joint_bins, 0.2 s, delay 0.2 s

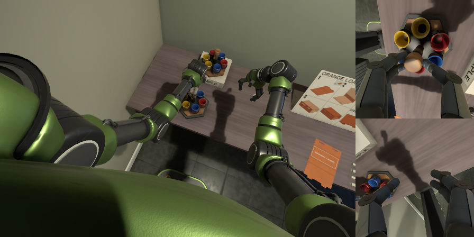R joints 0 25 77 35 -84 118, 650 -159 1061, -1 -2 -100, -43 -90 2, 63, tips 0 -40 145, 12 40 147, -12 39 147. L joints -12 23 65 -5 -60 -170, 619 107 964, -20 2 -98, 98 -7 -20, 28, tips 0 23 145, 12 -23 147, -12 -22 146. Torso joints 834. Base. Camera 91 20 1816, 37 13 -92, 34 -94 0

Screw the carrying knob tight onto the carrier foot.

128 128 128 128 128 128 128 128 128 128 128 128 128 128 128 128 127 128 127 113 124 161 67 128 131 128 128 125 128 128 125 128 128 128 128 128
